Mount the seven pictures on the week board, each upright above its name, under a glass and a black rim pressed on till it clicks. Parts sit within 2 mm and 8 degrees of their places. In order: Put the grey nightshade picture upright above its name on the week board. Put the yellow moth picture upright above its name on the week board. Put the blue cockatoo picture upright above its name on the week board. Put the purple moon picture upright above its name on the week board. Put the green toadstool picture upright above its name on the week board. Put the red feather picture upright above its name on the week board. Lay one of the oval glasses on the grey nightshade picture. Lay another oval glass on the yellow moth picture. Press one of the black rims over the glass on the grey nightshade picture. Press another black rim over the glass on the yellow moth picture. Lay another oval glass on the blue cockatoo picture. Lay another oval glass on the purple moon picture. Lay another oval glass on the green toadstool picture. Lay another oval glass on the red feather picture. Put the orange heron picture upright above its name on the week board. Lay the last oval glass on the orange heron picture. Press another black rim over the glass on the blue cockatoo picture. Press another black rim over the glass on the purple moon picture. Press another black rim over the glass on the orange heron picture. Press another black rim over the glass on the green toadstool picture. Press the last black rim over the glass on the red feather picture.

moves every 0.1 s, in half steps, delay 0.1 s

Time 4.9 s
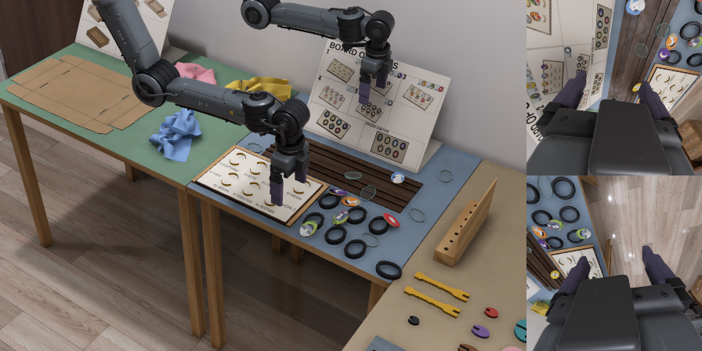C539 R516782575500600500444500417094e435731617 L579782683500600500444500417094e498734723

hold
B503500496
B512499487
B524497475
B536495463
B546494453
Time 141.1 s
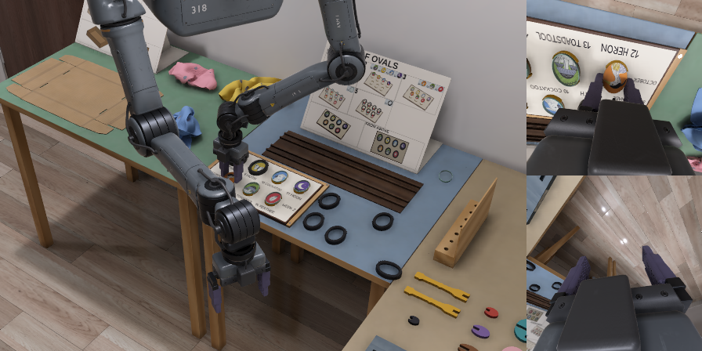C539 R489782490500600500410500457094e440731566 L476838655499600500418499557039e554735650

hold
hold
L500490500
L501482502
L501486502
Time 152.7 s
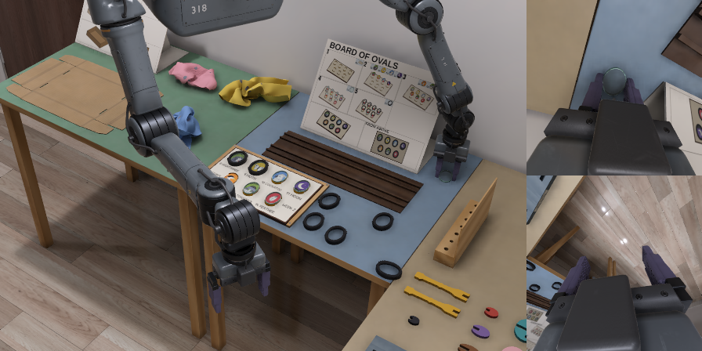C539 R489782490500600500410500457094e440731566 L638841662500600500406500533039e598705660

L500468493500500500494
L500460464500502500500
L491460429500506500500e534448487
L468468406500508500500e529454478
L446476401500508500500
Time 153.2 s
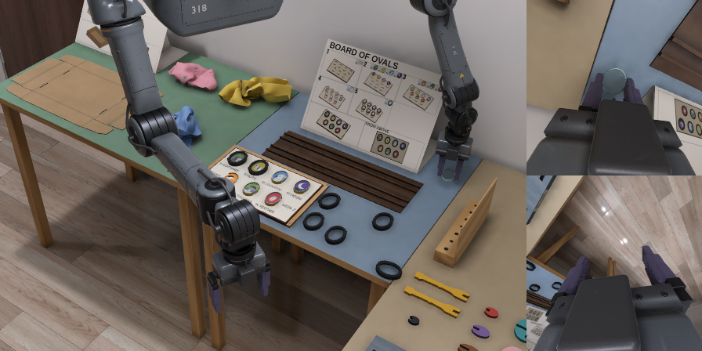C539 R489782490500600500410500457094e440731566 L636832651500600500407500536039e605694660

L420486414501508502500
L402490429501508502500
L389492449500508500500
L381494467500508500500e502498496
L377498482500508500500e498504494
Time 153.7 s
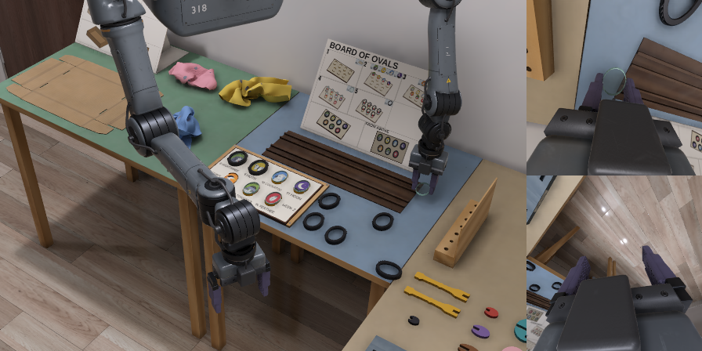C539 R489782490500600500410500457094e440731566 L611829631500600500410500543039e609688658

L374500488498506501500e494514494
L376500499498504501500
L376500506500504500500
L374502510500506500500
L375502512
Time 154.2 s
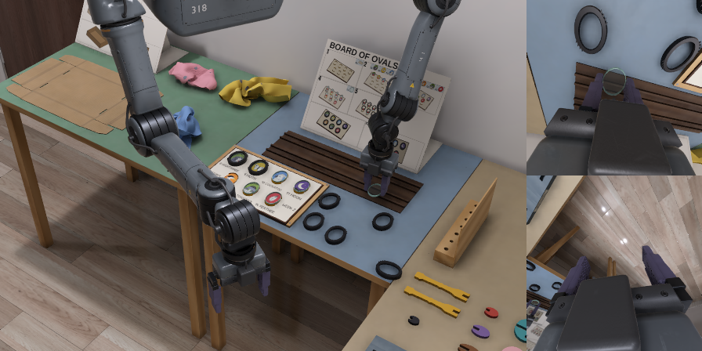C539 R489782490500600500410500457094e440730566 L576828630501600500412500548039e607692657

L376502516501504502500e476542482
L378502519501504502500e472546480
L378502522500504500500e466550482
L378504527500504500500
L378504527500504500500
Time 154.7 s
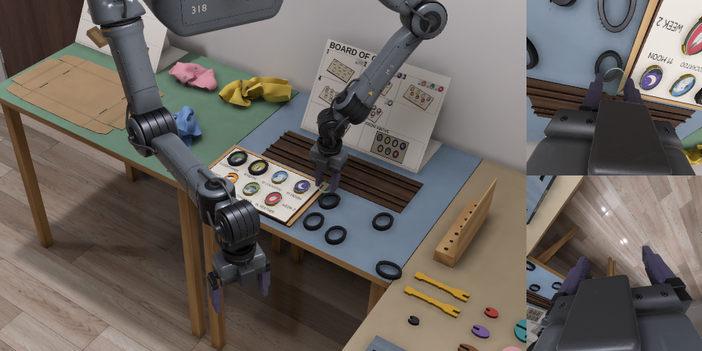C539 R489782490500600500410500457094e440731566 L542829636500600501414500551039e600704652

L378504527500504500500
L378504529500504500500e438560484
L380504533500504500500e432558481
L381506532
L383508533500502500500
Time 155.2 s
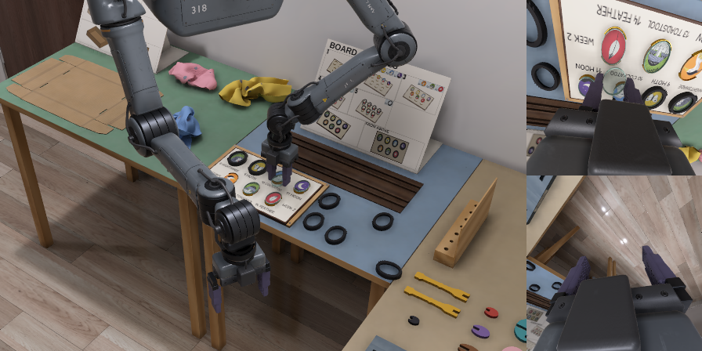C539 R489782490500600500410500457094e440731566 L508830644500600501416500554039e583721648

L387508533500504500500
L395506530
L411508526
L430510521500502500500
L457512515
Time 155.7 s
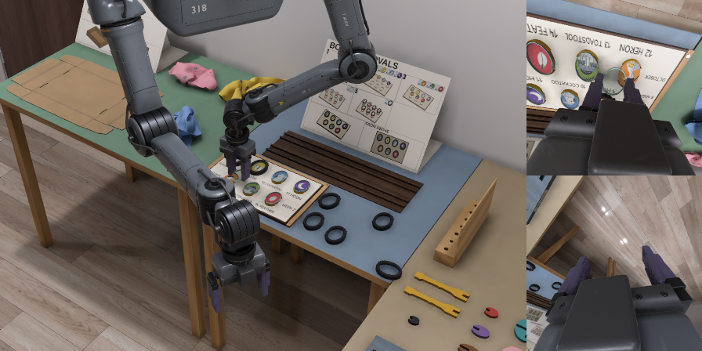C539 R489782490500600500410500457094e440730566 L480833652501600501417500556039e560733648

L477512508
L491510504
L497506502
L500502500
hold
